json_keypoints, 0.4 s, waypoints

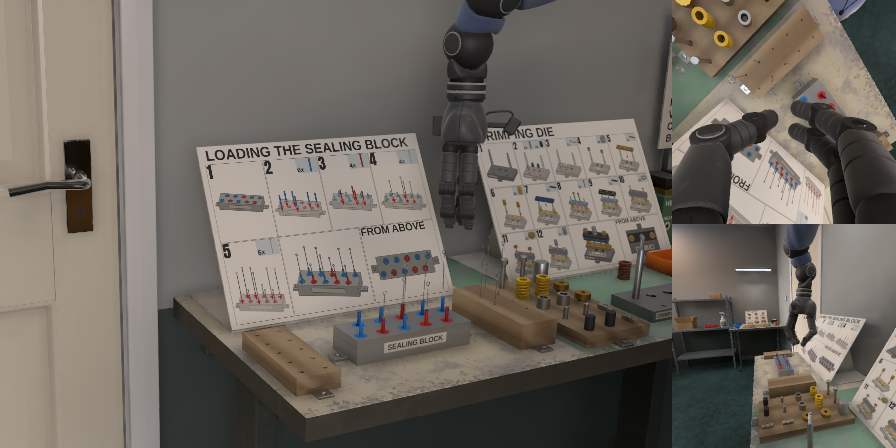R 716 -202 182, -6 9 -99, -23 97 10, 12, tips 0 -18 177, 15 17 178, -15 16 178. Base. Camera 167 1181 559, 47 -84 -26, -87 -50 3
{"arm": {"points": [723.7, -212.3, 301.4, 720.0, -217.7, 180.5, 712.4, -186.3, 183.6], "thumb": [0.0, -18.3, 176.9], "index": [15.2, 16.9, 178.1], "middle": [-15.2, 16.3, 178.1]}, "base": [0.0, 0.0, 0.000]}

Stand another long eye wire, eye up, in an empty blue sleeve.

{"arm": {"points": [709.2, -279.3, 274.5, 705.4, -284.6, 153.6, 697.9, -253.3, 156.8], "index": [15.2, 17.0, 178.0], "middle": [-15.2, 16.6, 178.1]}}
